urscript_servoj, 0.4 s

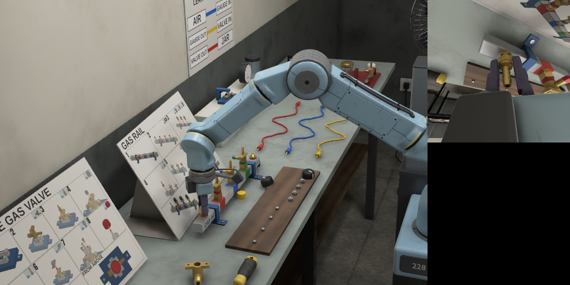R joints 77 51 -3 79 -12 57 -44, 186 -600 71, 1 0 -100, -79 -61 0, 22. Torso joints 531. Base. Camera 1588 69 925, -84 -38 -39, -39 92 -5
servoj([1.3389, 0.8963, -0.0495, 1.3857, -0.2046, 0.9994, -0.7623])
rq_move(178)
set_torso([0.531])
set_base([0.000, 0.000, 0.0000])

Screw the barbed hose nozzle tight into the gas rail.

servoj([1.2118, 0.9292, -0.2864, 1.3512, 0.0272, 1.0493, -0.0519])
rq_move(255)
